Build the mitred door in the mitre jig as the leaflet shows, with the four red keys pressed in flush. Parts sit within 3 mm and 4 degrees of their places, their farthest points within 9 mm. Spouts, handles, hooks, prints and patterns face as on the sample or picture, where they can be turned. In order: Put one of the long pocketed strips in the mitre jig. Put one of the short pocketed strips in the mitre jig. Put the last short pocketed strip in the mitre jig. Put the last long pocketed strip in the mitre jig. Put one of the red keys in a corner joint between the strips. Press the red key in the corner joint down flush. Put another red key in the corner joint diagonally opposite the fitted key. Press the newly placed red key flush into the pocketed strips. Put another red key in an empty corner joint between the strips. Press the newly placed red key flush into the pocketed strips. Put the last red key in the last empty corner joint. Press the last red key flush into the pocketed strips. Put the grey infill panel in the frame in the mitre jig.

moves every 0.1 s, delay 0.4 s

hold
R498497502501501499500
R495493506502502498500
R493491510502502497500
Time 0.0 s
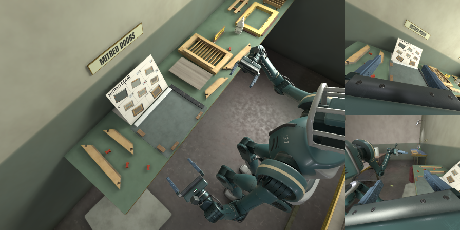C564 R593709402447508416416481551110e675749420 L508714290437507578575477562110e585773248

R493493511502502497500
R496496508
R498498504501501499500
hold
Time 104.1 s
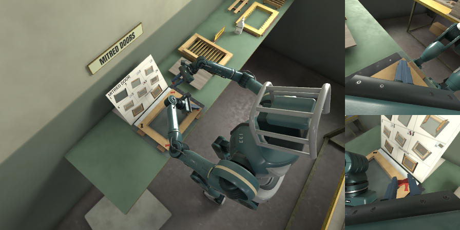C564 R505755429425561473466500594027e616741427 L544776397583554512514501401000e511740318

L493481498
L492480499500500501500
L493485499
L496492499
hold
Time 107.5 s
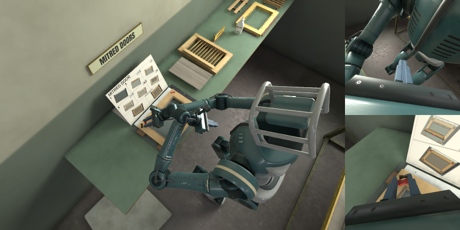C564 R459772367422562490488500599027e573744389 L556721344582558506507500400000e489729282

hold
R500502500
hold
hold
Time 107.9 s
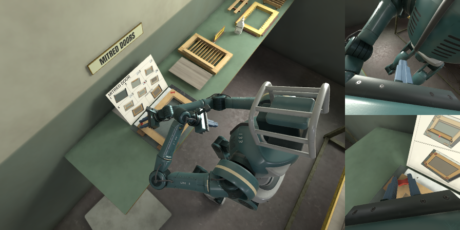C564 R454775367422561490488500599027e570742388 L556721344582558506507500400000e489728281

R500500500500500500510
R500500500500500500509
hold
hold
R500499500
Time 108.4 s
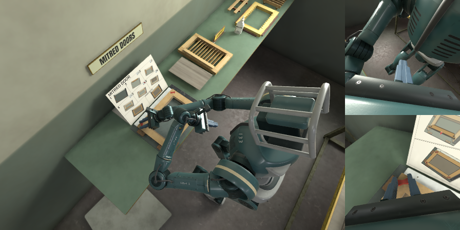C564 R454776367422562490488500599027e570742388 L556721344582558506507500400000e489728281

R501495500
R502490501
hold
hold
R500500500
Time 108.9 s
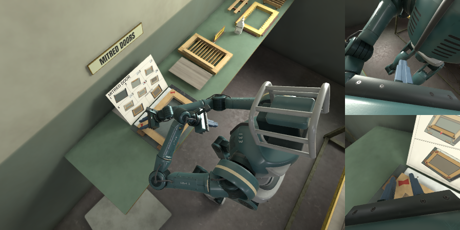C564 R454776366422562490488500599036e571742388 L556721344582558506507500400000e489728281

R500500499500500500464
hold
hold
hold
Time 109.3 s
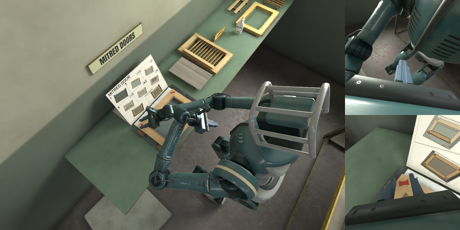C564 R455773367422562490488500599036e571741389 L556721344582558506507500400000e489728281

hold
hold
hold
hold
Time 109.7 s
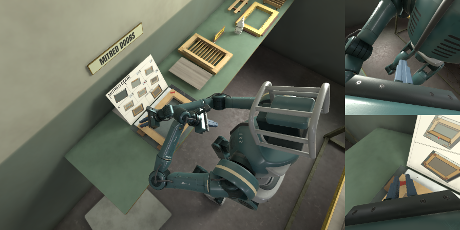C564 R455773367422562490488500599009e571741389 L556721344582558506507500400000e489728281

R500503500
R500509500
R500512500
R500511501
R500510500
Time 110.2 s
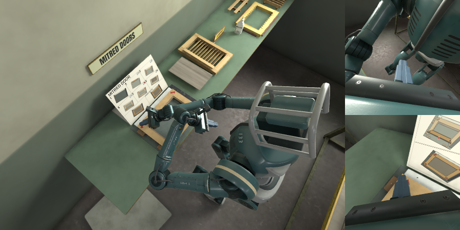C564 R455774367422561490488500599000e571741389 L556721344582558506507500400000e489728281

R501513501
R501514501
hold
R502515503
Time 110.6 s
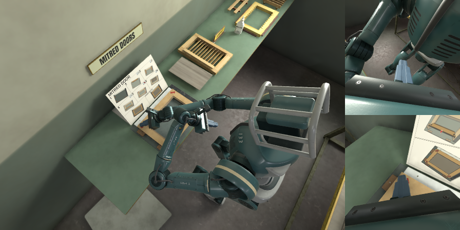C564 R455777366421561490488500599000e571743388 L556721344582558506507500400000e489728281

hold
hold
R502507503
R503499503
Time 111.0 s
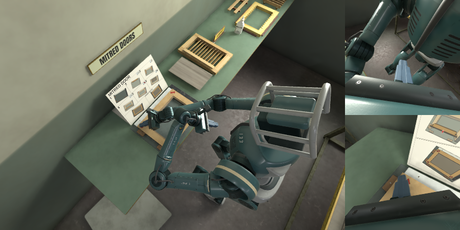C564 R454777366420559490487500599000e571743387 L556721344581558506507500400000e489728281

R505489503
R508480502
R509479501
R507485501
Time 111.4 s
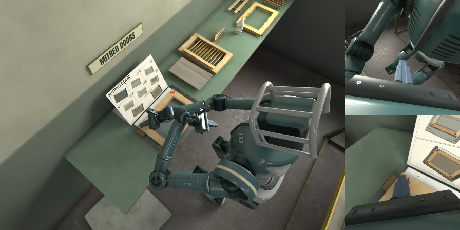C564 R455777366421561490488500599000e571743388 L556721344582558506507500400000e489728281

R504492501
R501497500
hold
hold
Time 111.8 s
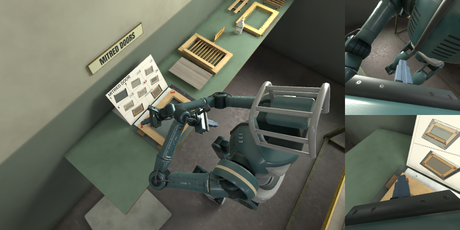C564 R458769367422562490488500599000e573742392 L556721344582558506507500400000e489728281

R513498502501495499500
R528495505501491498500
R542493508501486497500
R551491509501482497500
R556491510501481496500
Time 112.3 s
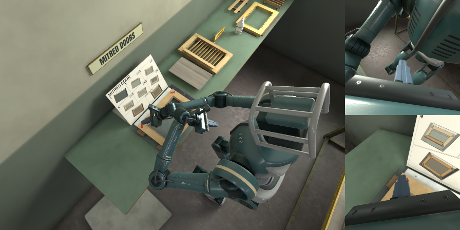C564 R459768367422562490487500599000e574743394 L556721344582558506507500400000e489728281

R558491511501481496500
R558492512502481496500
R558493514502481495500
R557493515502481495500
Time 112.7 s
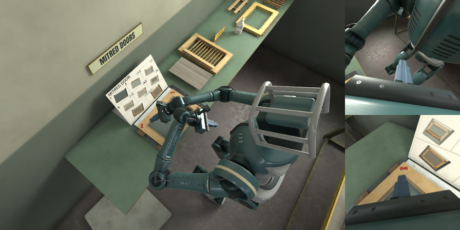C564 R477765370428565475467499594000e588744410 L556721344582557506507500400000e489728281

R553494515502483496500
R543496512502486497500
R531498509501490497500
R516499505501494498500
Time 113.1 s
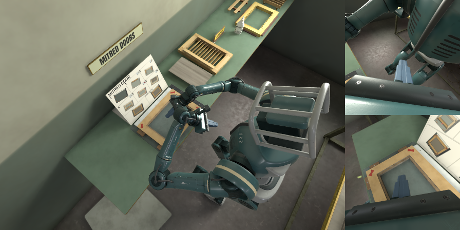C564 R501761376441570460443499582000e604742423 L556721344582557506507500400000e489728281

R506499501
R501500500
hold
hold
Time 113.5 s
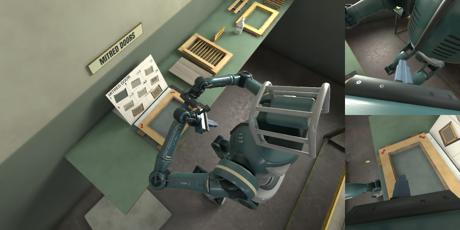C564 R517760380451573452430500571000e613739428 L556721344582557506507500400000e489728281

B503497497
B509491493
B516485488
B522479483
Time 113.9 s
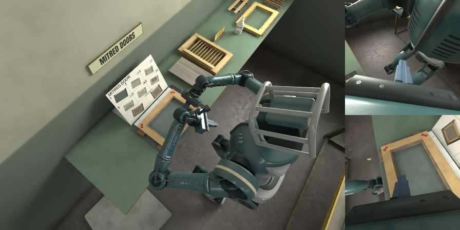C564 R518760381452573452429500571000e613739428 L556721344582558506507500400000e489728281

R500500500 B527474478
B531469475
B534466472
B536464470
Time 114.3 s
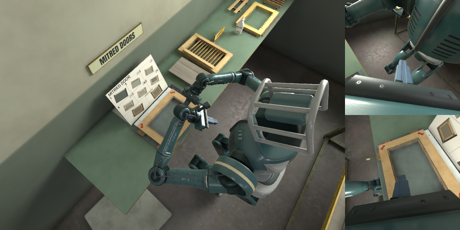C564 R518760389451573453431500572000e616739436 L556721352582558504504500400000e487728293

B537462469
B537462469
B536463470
B534466472
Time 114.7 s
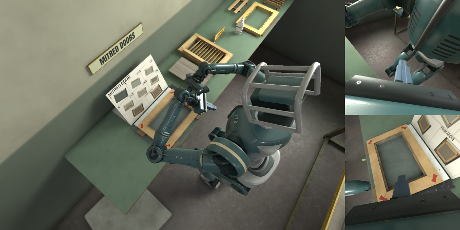C564 R523759414447573457437500577000e624739454 L558721374582558497497500400000e484728323

B531470475
B527474478
B522478482
B516484487
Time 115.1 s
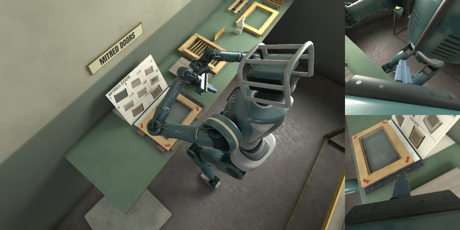C564 R531760443443573462444500583000e635739474 L562721400581558490488500401000e483728355

B510490492
hold
hold
hold
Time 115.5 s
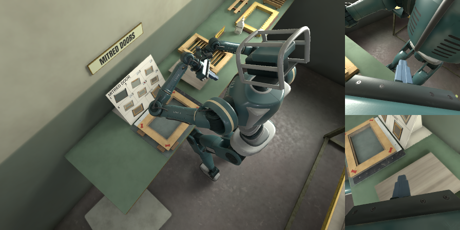C564 R537760463441573465449500586000e642739486 L565721418580558485482500402000e485728375

hold
hold
R503500498500499500500 L492506508500496502500
R507500496500497500500 L483514516500492503500
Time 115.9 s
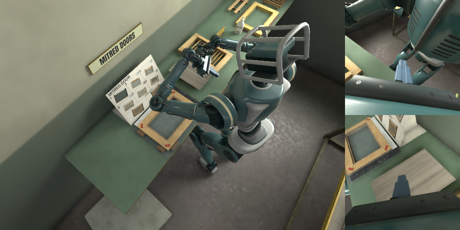C564 R538760465441573466450500586000e643739487 L566721421580558484481500402000e485728377

R510500494500496499500 L474521525500488505500
R512500493501496499500 L469525530500485506500
R514501491501495499500 L467527535500483507500
R516502490501494499500 L466527537500483507500
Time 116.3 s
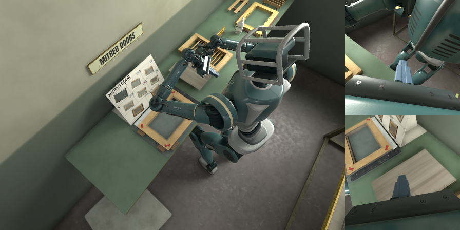C564 R539760465441573465449500586000e644739487 L564723423580559487484500401000e484728375

R517502488500493499500 L467525539499483507500
R518502487500493498500 L468524540499483507500
R518503486501493498500 L469523542498483507500
R518505485501493499500 L469522543498482507500
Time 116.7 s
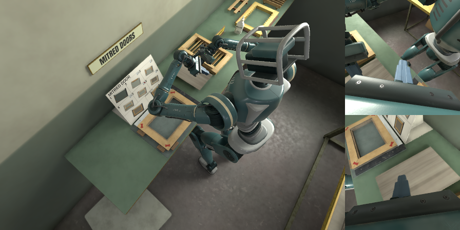C564 R544760462445574462443500582000e647739487 L551734436575566504506499400000e483729371

R517506484501493499500 L470522544498482507500
R517506484501493499500 L470521544498482507500
R516506486501493498500 L470521543498483506500
R515507486501494498500 L469521543498483506500
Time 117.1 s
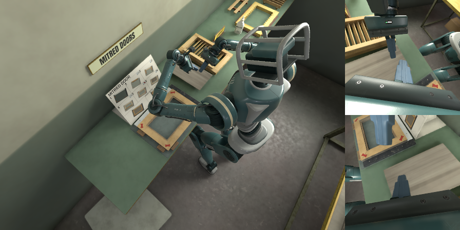C564 R552761456450576458435500576000e652739487 L537744452566573519530498405000e484728374

R513507487501494499500 L469523542497482506500
R512507489501494499500 L469523541497482506500
R510506492500495499500 L470522539497483506500
R507506493500496499500 L471520535496484505500
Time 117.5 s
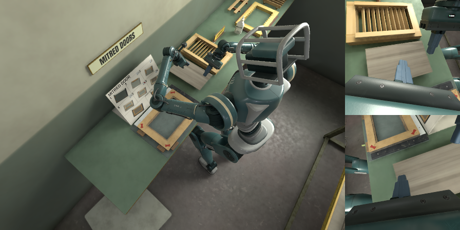C564 R559763450456577454428500569000e655739486 L524753470552579532553499415000e487727382

R506505494 L477516528497487504500
R504504495501498500500 L484511520498491503500
R502502498 L492505511500495501500
hold
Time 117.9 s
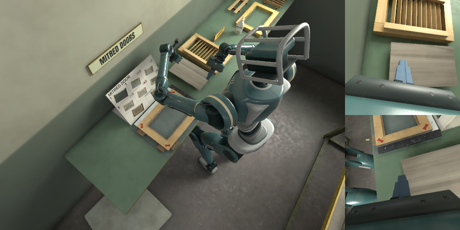C564 R563766445461578452423501564000e657740485 L510763486537585538572500431000e492725393

hold
L501500500
hold
hold
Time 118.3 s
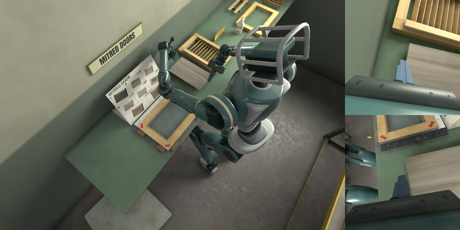C564 R565767444462579451421500562000e657740485 L504767493530587540580500440000e495724397

R500510500 L500510500
R500520500499500499500 L500520500499500501500
R499522500 L501523500
R498516501500500500500 L501517500500500500500
R499509501 L500510499
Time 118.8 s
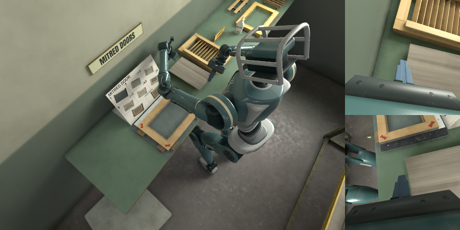C564 R565768444462579452421500562000e658740485 L504767493530586540580500440000e496725397

hold
hold
hold
hold
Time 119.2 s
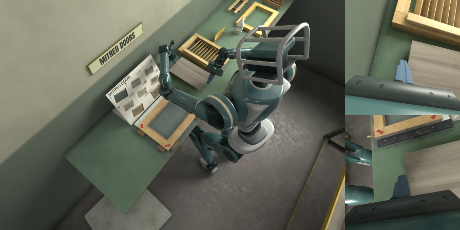C564 R564776444463579451421501562000e658743483 L504776493530587539580500440000e497728398

hold
L500500499
hold
L500500499
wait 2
R498500501 L502500498
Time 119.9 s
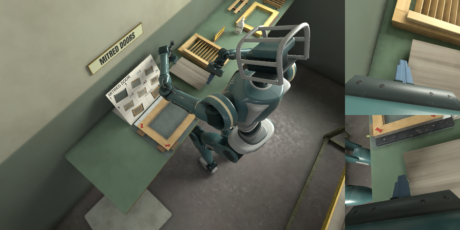C564 R565776444462579451421501562000e658743483 L504776493530587540580500440000e497728397

R496500502 L504500497
R495500503 L505500496
R496499503 L505499497
R497494503 L504493498
R497486503 L504487498
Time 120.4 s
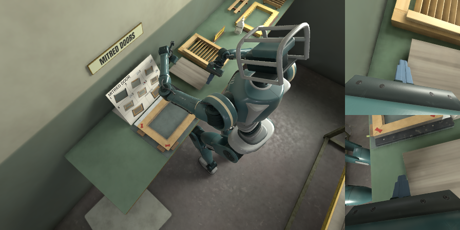C564 R564776444462579451421501562000e657743483 L505776492529587540580500440000e496728396

R497481503 L503481498
R497480503 L504481498
R497481503 L504482499
R497484503 L504485499
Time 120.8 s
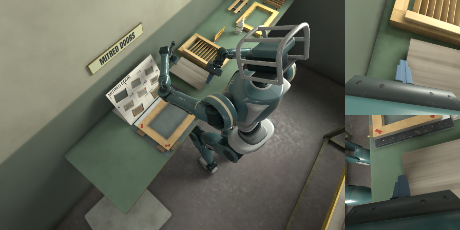C564 R563774444464579450421502561000e656742484 L505773492528587540580501440000e495727395

R498490503 L504491499
hold
hold
hold
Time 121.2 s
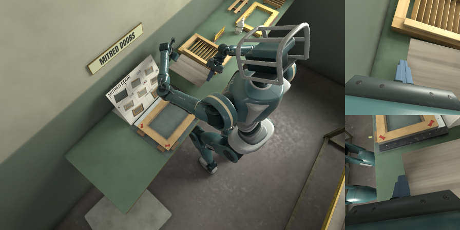C564 R563767444464579450421502561000e655740486 L505766492528587540580501441000e494724395

R499494497501500502500 L505495491500500499500
R500490490501499502500 L505491483500499499500
R502485484501499501500 L504487475499498499500
R503483481501498501500 L505484471499498499500
R505480477501497501500 L506481466499497499500
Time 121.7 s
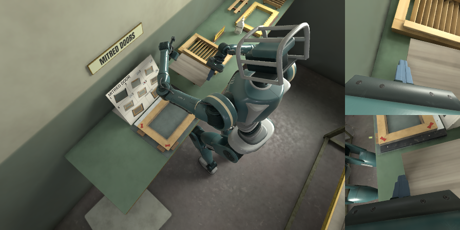C564 R563766444464579450421502561000e655740486 L505765491528587540580501441000e493724394

R507479476501496501500 L508480464499497498500
R511482482501495502500 L510483466499496498500
R514486488500495502500 L512488472499495498500
R513491495500495501500 L512492479499495498500
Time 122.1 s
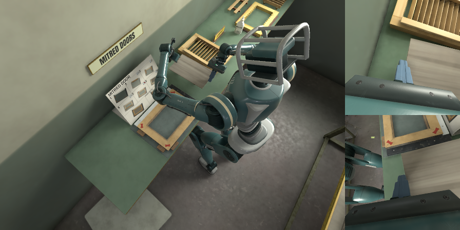C564 R565760436466579449419502558000e651739487 L506759481526587542583502444000e486723383

R510494498500496501500 L511495485499496499500
R504496501 L508498491
R500498502
hold
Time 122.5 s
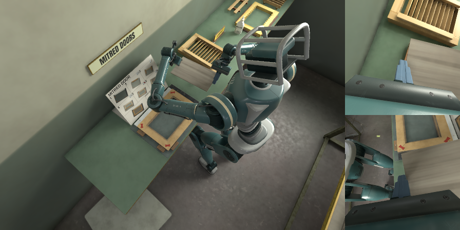C564 R571753428469579446414502551000e651737488 L509753469523587544587502450000e481722373

hold
hold
B499499505
B498496513
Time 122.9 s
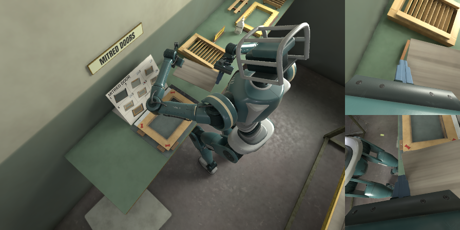C564 R574753428472578445413502548000e652737488 L510752467522587545588502453000e481722372

B497493523
B497489532
B496486541
B495483550
B495481557
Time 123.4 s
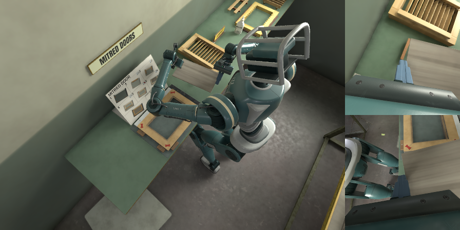C564 R573753427474578444410502544000e650737489 L508752462520587545590502457000e483722368

B494479564
B494477570
B493476574
B493474578
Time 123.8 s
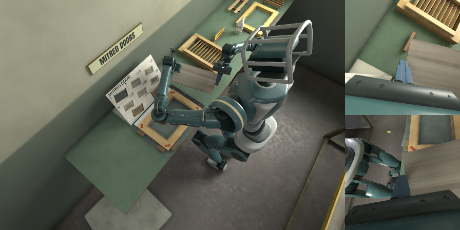C564 R573753424482578441405502532000e640737497 L503752451514587548595502469000e491722353

B493473581
B493473584
B493473584
B493473583
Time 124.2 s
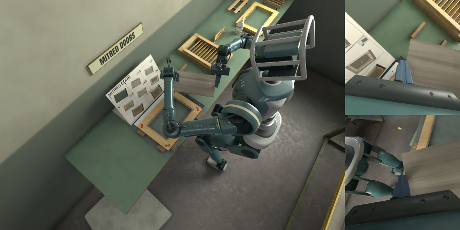C564 R572753420495578438401502511000e622737506 L499752432503587549600502490000e508722333

B493473581
B493474579
R496499500500501502500 B494475574
B494477570
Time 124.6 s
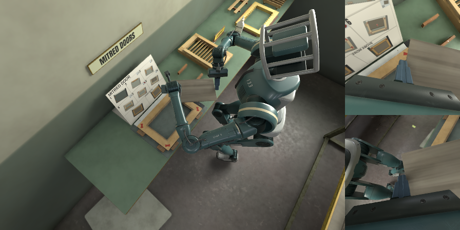C564 R573753416510578439401502487000e600737511 L498752409491587549599502515000e532722316

B494479565
B494481557
B495483550
B496486542
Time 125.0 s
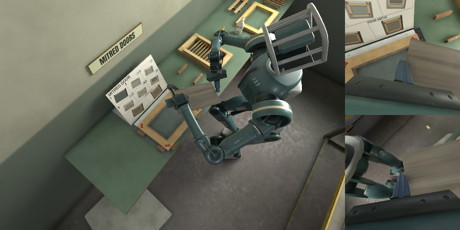C564 R574753412523579443406502465000e580736511 L503752389480587546593502537000e556722305

B497490533
B498493523
B499496514
hold
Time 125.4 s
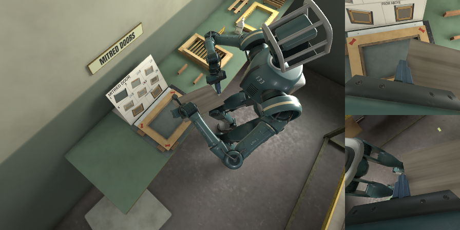C564 R576753410532579447413502451000e566736508 L509752376474587542586502550000e574722301

hold
hold
hold
R488502499499499501500 L497503500501499499500
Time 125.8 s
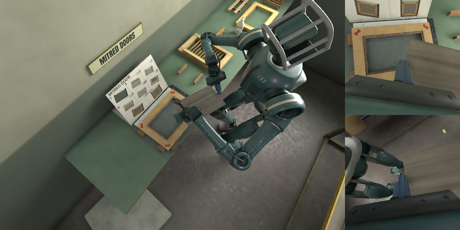C564 R576753409534579448415502447000e562736506 L511752372472587541584502555000e580722300

R479505499499497501500 L489506497501497499500
R470508499499496501500 L483510494501496498500
R464510499499495501500 L479512491501495499500
R457513499500493501500 L474515487501493499500
R451515499500492502500 L470516486501492499500
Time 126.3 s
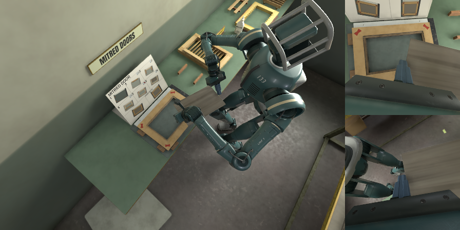C564 R574753409535578449416502446000e562737506 L510753371471587540583502556000e579723301

R447516498499491502500 L468517485501491499500
R446516498499491501500 L467517484501491499500
R447516497499492501500 L468517485501491499500
R451515496499493502500 L471516487501492499500
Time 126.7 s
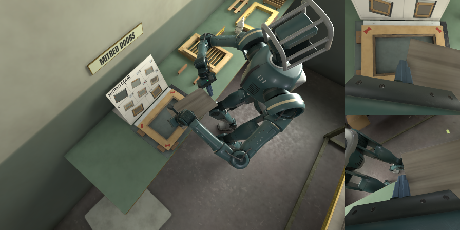C564 R560759409541578453422503437000e559737502 L499759365467587537577501564000e577724304

R458513496499494502500 L476514490501494499500
R465510496499495502500 L480512493502495499500
R473507497499496502500 L485508496502496499500
R480506497499497502500 L489505498501497499500
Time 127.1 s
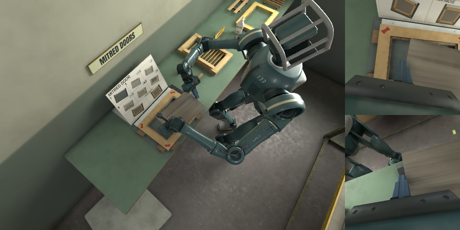C564 R539766409547578459431503428000e554736491 L485766357463587532567501574000e573725310

R487503497 L495502501
hold
hold
hold
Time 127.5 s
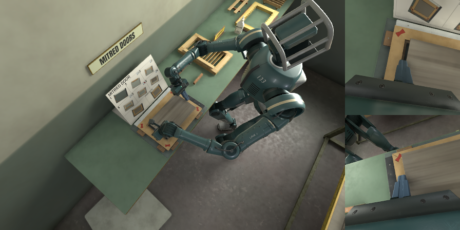C564 R526771409550578463437503422000e550734483 L477771352461587530561500579000e570725315

R497503499500501503500 L501503506502501501500
R496508499500500504500 L501507506503500503500
R497511499500500504500 L501509506503500503500
R498510498 L501509505
